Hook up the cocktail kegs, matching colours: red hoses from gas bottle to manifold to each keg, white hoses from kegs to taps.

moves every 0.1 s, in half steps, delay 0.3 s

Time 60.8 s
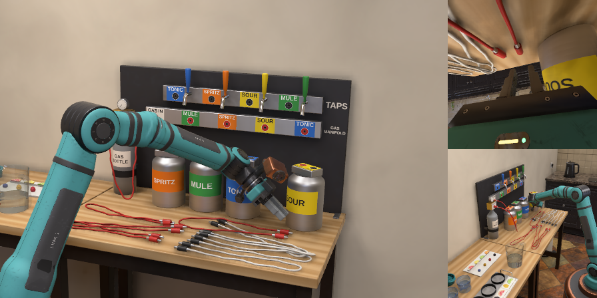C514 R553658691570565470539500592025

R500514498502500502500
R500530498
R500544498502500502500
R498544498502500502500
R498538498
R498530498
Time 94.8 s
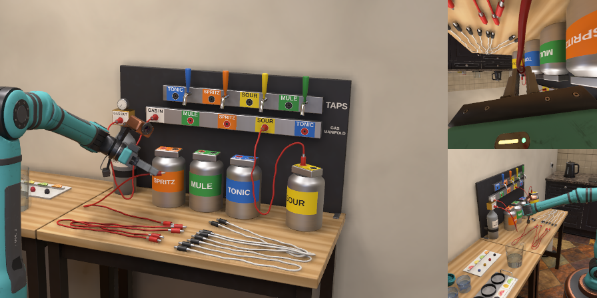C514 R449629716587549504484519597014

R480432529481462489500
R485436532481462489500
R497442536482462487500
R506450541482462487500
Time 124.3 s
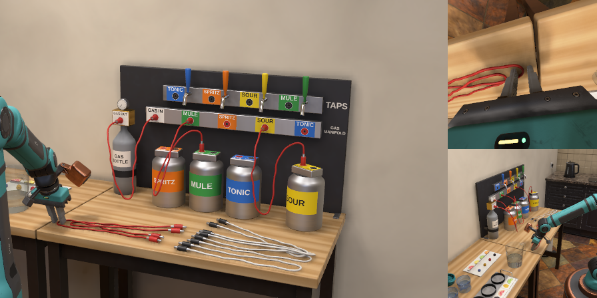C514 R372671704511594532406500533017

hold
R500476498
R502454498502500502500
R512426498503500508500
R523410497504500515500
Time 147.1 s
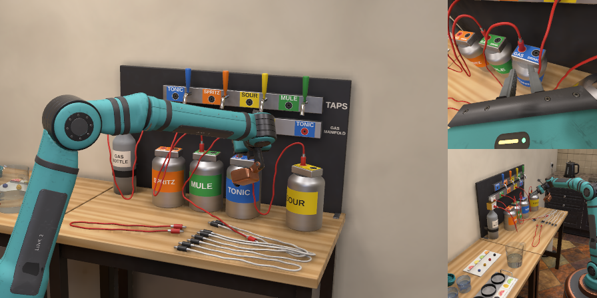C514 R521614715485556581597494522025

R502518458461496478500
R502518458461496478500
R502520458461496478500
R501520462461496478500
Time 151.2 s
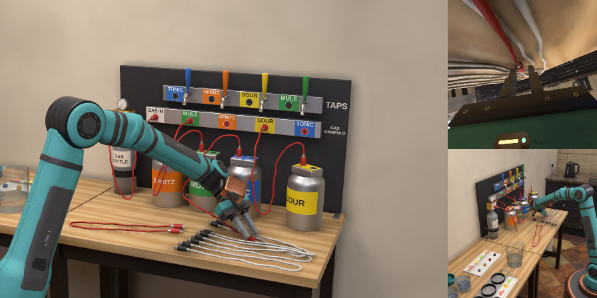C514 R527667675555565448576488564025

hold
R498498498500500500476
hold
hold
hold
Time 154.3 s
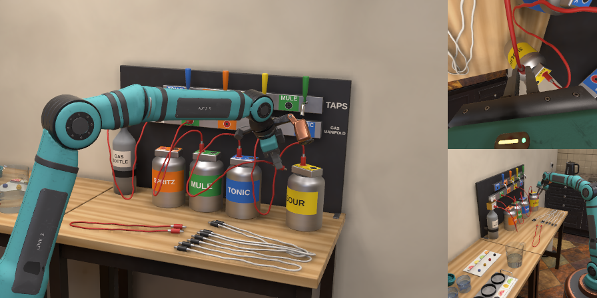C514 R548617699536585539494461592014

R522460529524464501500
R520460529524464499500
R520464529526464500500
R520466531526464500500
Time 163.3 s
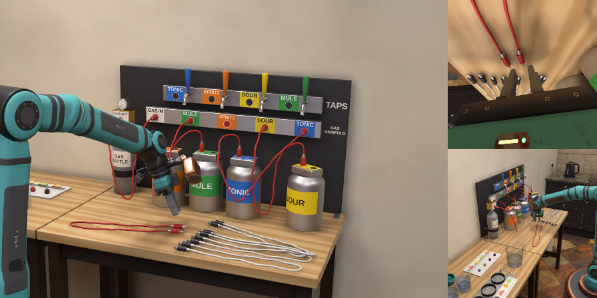C514 R468659697536593496510500600024

R498538498
R498528498
R498518498
R498512498
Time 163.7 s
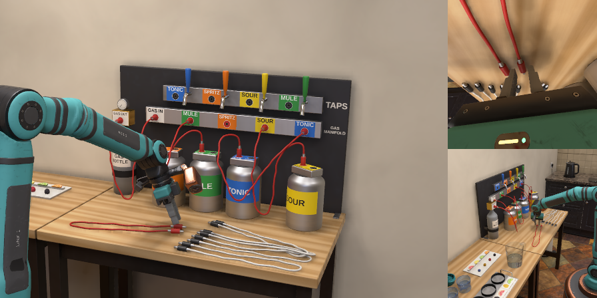C514 R468667697535593497509500600024

hold
hold
hold
R498496500500500500476
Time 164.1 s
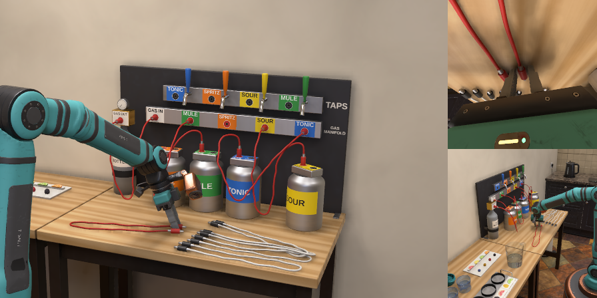C514 R468671697535593497509500600024

hold
hold
hold
hold
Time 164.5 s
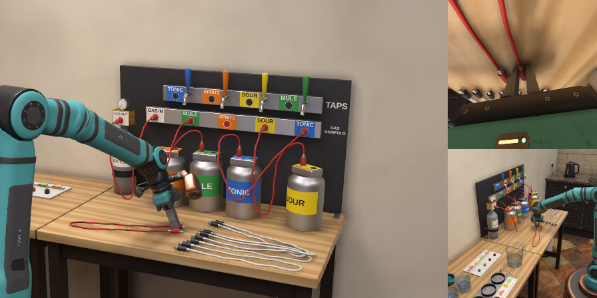C514 R468671697535593497509500600015

hold
R498472498
R498446500
R490418513505504509500
R484408526512510518500
R478406539516516529500
R475410547520518533500
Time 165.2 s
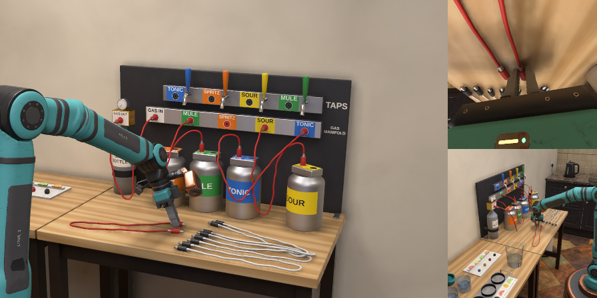C514 R468667697535593497509500600014

R473418551521518535500
R472424553521516535500
R472428553521516535500
R474430553521516535500
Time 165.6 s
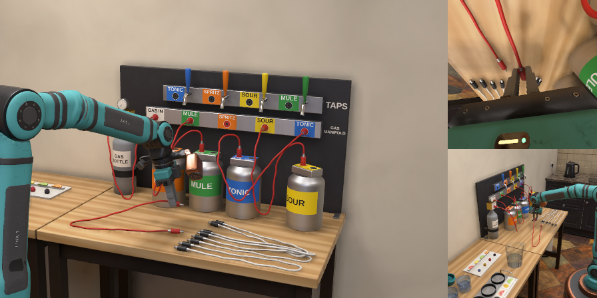C514 R465651704522598503518493598014

R474432555521516537500
R474432555521514537500
R476434555521514537500
R476438555521514537500
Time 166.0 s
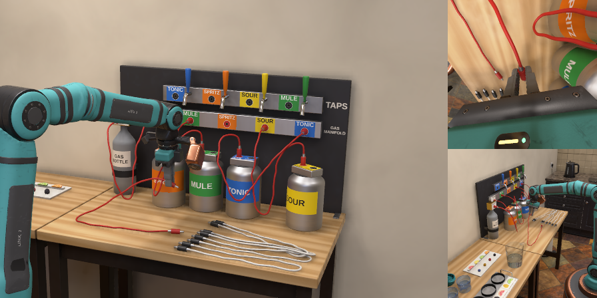C514 R460638713501599515530486594014

R478438556521516537500
R478438556521514537500
R480440556521514537500
R482442558521514537500
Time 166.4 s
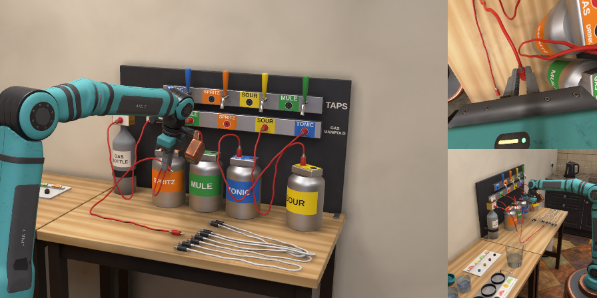C514 R456627724481594528542482589014

R484444558521514537500
R486446559521514537500
R488450559521512539500
R489452561521512539500
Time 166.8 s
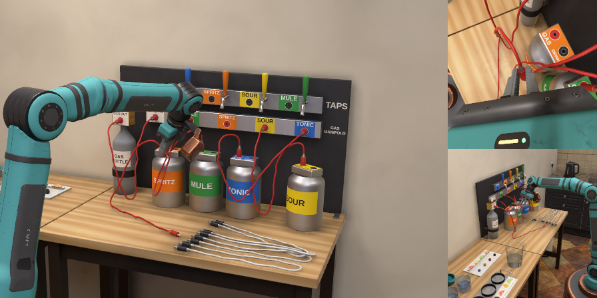C514 R453617734463583542554483582014

R491456561519512539500
R492462559519514539500
R494468558519512539500
R496480556519512537500
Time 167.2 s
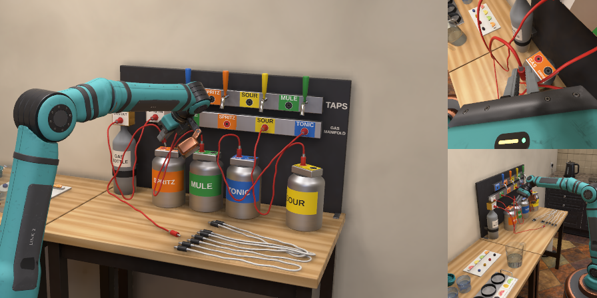C514 R451608744451569554563486576014

R499504552518510533500
R498526542514510528500
R497546524
R497550508
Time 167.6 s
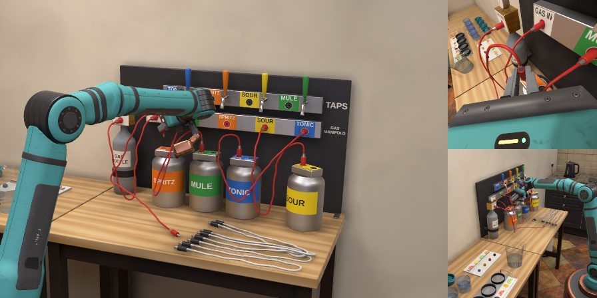C514 R450602757441546566572495569014

R496534497
R499516496
hold
hold
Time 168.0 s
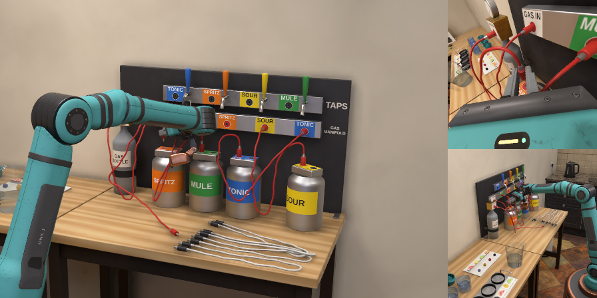C514 R450609763439535571576500565014

hold
hold
hold
hold
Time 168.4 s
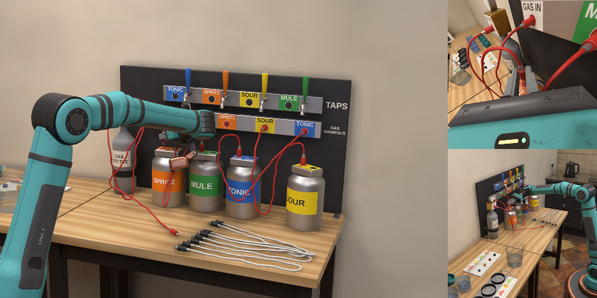C514 R450611762439535571576500565014

hold
hold
R498504498502500502500
R496510499
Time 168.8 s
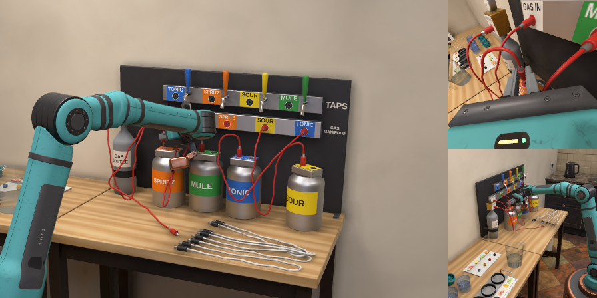C514 R450611762439535571576500565014

R496514499
R496516499
R498518498
R498520498498500500500
R498528502494500497500
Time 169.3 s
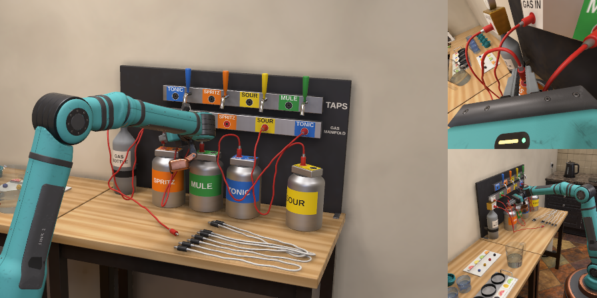C514 R450613763439534571576500565014

R497536504489500494500
R497536504489500494500
R497536504
R498528502496500499500
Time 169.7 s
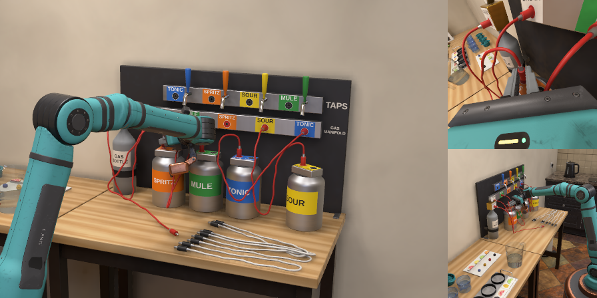C514 R450616762439534571576500565014

R498528502498500502500
R498528502494500499500
R497526504491500495500
R498518502492500497500
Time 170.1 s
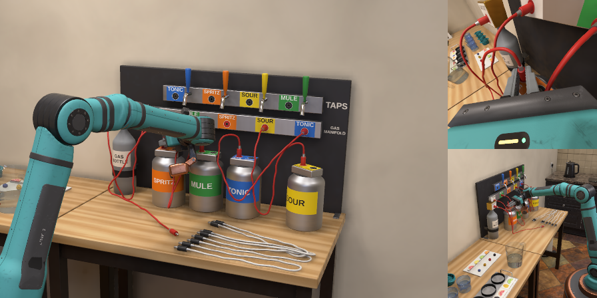C514 R450617762439536571576500565014

R498508500498500500500
R496502499500500500500
R496496497502500500500
R496494497
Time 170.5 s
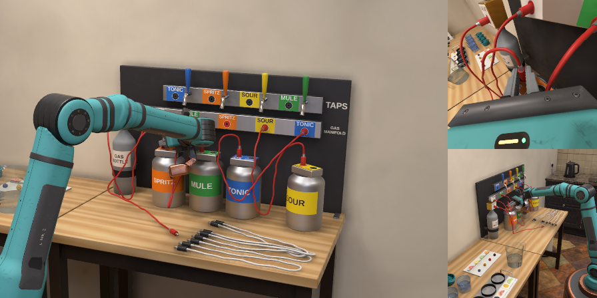C514 R450617762439535571576500565014

hold
hold
R498494498502500500510
hold
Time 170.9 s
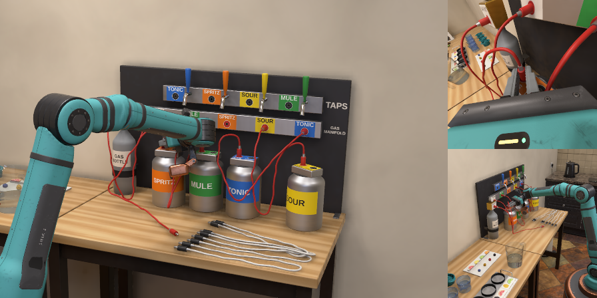C514 R450617762438534571576500565014

hold
hold
R505494491
R520486472
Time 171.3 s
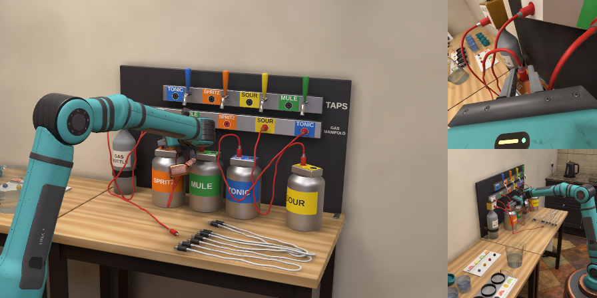C514 R450617762439534571576500565024

R539476449498500500500
R552470429494500497500
R552476418487500490500
R542488413478500483500
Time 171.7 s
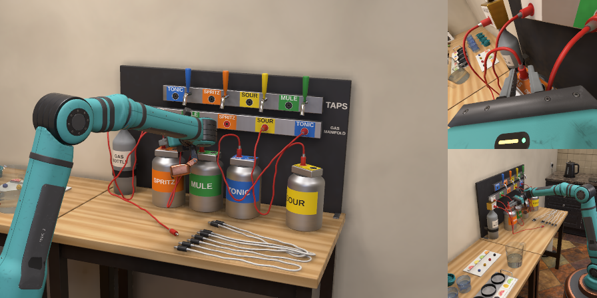C514 R452616760439534571576500565024

R530504415469500476500
R517514420465498473500
R510518425464498471500
R506522430463500473500
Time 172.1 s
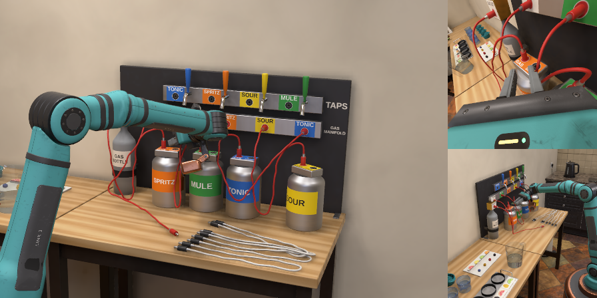C514 R461613745441544568576501565024

R501522432463500473500
R499524433465500473500
R499524435466500471500
R499524435466500471500
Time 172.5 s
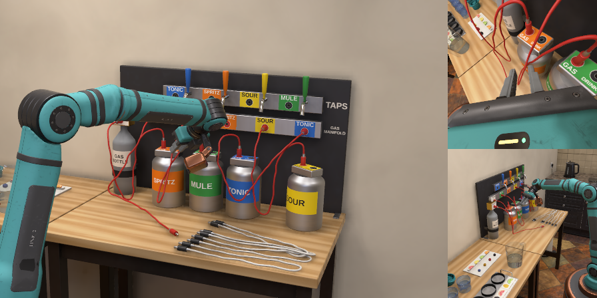C514 R463617732450567555576503565024

R497524435464500471500
R495524437463500473500
R495524437463500473500
R495524437463500473500
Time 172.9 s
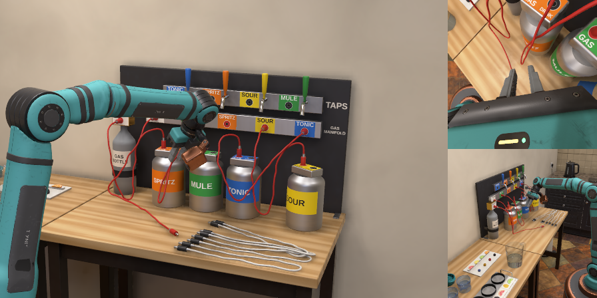C514 R464622721463584539577504564024

R495524437466500471500
R494524439466500471500
R494524439466500471500
R494524441463500473500
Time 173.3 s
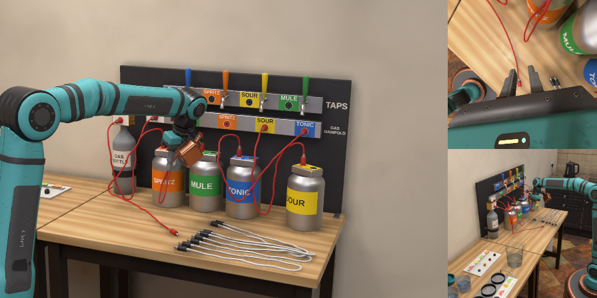C514 R463627709479596518578505563024

R494524441465502473500
R494524443465500473500
R494524443466500471500
R494524445466500471500
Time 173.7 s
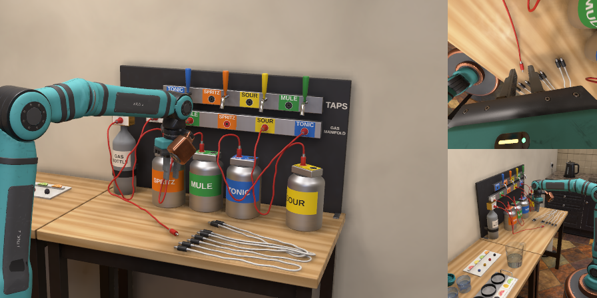C514 R462631700494600500579505562024

R496524445466500471500
R495524447466500471500
R497524449466500471500
R496526453466500471500
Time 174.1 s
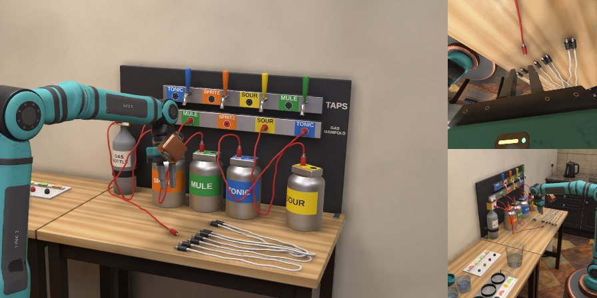C514 R462636690511597479580504560024

R496528455466500471500
R498530459466500471500
R497532463466500471500
R498536469468500471500
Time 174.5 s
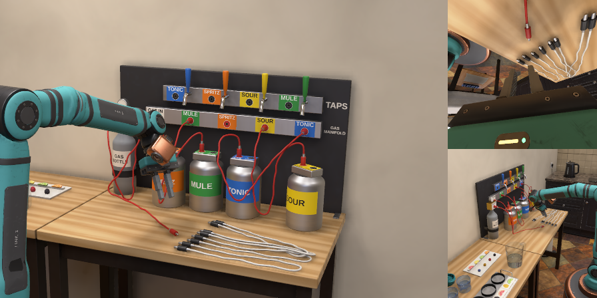C514 R461641680530585456580503559024

R502546482469498474500
R506558499473498478500
R510562516482500485500
R511556526491500493500
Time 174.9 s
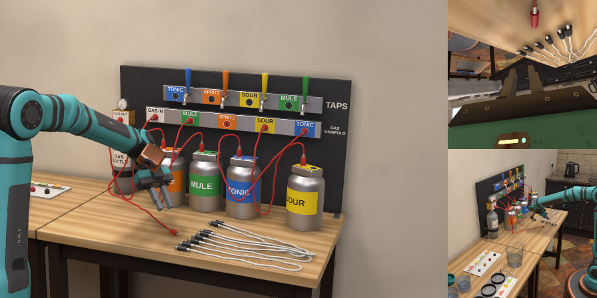C514 R461648674544567440581500559024

R509538523
R504518515
hold
hold
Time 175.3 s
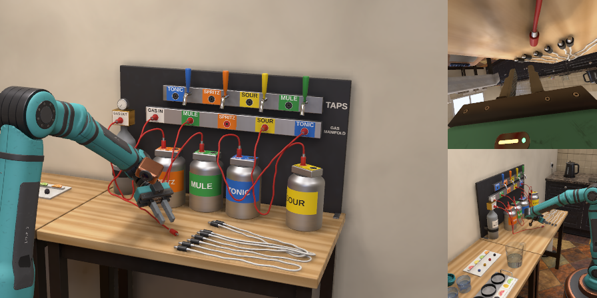C514 R463659677549556434580500560024

hold
R503510508
R509524519
R512534530
R511534534
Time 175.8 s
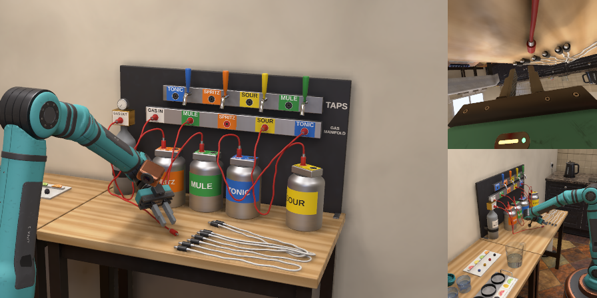C514 R463660678549557434580500560024

R508528527502500500500
R506522517
R501514506
R498508500
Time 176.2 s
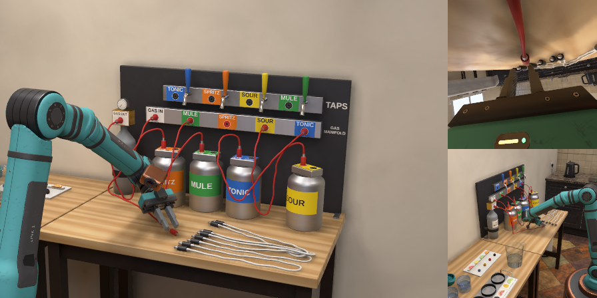C514 R465666683549557434580500560024

hold
R498500498
hold
hold
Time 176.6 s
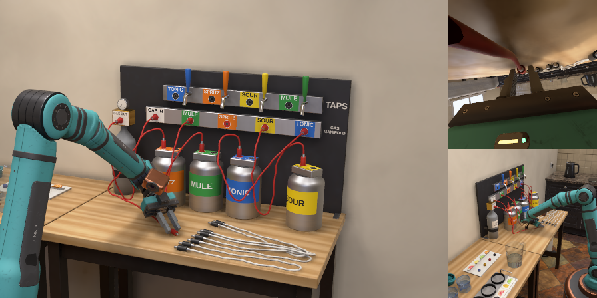C514 R466669685549557434580500560024

R498498500500500500476
hold
hold
hold
hold
